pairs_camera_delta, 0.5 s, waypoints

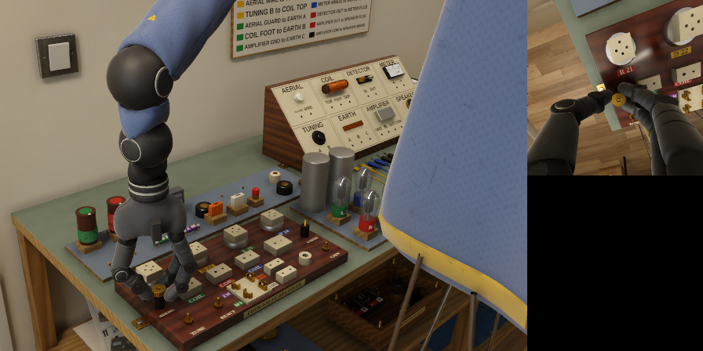R -180 185 975, -3 89 45, 93 -13 33, 10, tips 0 -15 176, 15 14 177, -15 22 178. Base. Camera 670, 4 -89 -44

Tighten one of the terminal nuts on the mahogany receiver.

position x=+3 y=-1 z=+0 rotation rx=-1.9 ry=+51.7 rz=+25.9 grip=-10 thumb thumb_x=+0 thumb_y=+19 thumb_z=-9 index index_x=+0 index_y=-13 index_z=-6 middle middle_x=+0 middle_y=-19 middle_z=-8 | base forward=+0 left=+0 turn_left=+0.0
